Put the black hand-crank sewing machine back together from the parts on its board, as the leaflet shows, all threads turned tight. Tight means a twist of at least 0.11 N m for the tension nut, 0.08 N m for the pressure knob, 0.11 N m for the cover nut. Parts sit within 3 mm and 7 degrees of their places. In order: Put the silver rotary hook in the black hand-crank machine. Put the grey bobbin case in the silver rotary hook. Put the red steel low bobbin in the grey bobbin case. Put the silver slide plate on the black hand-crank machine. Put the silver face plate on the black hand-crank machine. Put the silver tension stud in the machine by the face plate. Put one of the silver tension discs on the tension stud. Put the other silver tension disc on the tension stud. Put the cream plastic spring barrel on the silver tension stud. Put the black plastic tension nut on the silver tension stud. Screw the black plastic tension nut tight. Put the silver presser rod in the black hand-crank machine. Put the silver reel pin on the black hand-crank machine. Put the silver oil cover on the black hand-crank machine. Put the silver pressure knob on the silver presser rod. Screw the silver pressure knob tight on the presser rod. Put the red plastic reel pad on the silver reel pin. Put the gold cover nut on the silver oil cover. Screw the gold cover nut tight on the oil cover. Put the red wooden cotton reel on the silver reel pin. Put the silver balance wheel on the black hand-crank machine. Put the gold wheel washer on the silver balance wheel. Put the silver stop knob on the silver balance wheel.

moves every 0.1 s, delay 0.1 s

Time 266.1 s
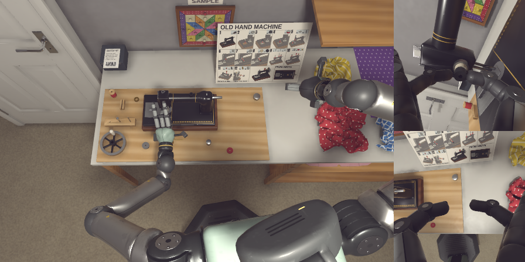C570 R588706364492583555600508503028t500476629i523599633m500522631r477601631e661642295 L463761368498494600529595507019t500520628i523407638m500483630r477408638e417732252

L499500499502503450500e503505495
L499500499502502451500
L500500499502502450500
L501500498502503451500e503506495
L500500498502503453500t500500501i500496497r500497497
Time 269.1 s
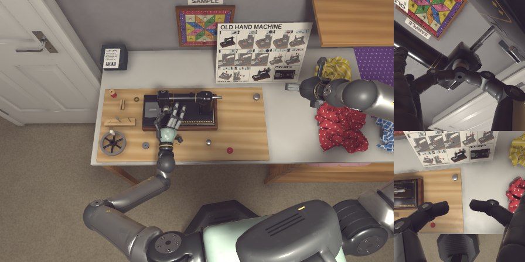C570 R588706364492583555600508503028t500476629i523599633m500522631r477601631e661642295 L464762368498493600413549501012t500516628i523420644m500487630r477420644e416729257

L501501500498496553500e501496510
L501500500498497553500
L501500500498497550500
L501500499499498531500
hold
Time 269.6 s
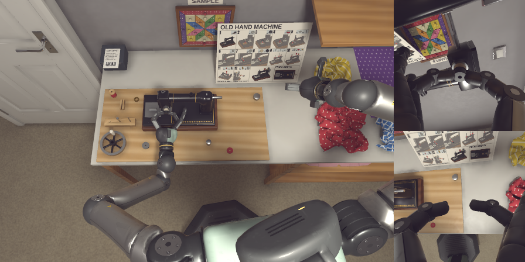C570 R588706364492583555600508503028t500476629i523599633m500522631r477601631e661642295 L464762368497493600409459495011t500516628i523422645m500487630r477422645e417726261

hold
hold
L501499500500500496500t500497499m500505498
L501499500500500492500t500501500m500501500
L501499499501501485500m500499500e501500501
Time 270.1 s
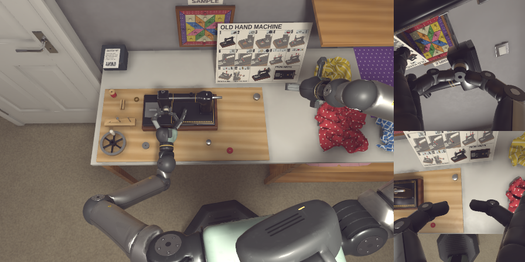C570 R588706364492583555600508503028t500476629i523599633m500522631r477601631e661642295 L464762368497494600409459495012t500517628i523422645m500487630r477422645e417726261

L500499500501502476500
L500498500501502464500t500501500m500499500
L500498499502502455500m500499500
L500498499502502451500t500502500m500497500e501505496
L500499499502503451500t500502500
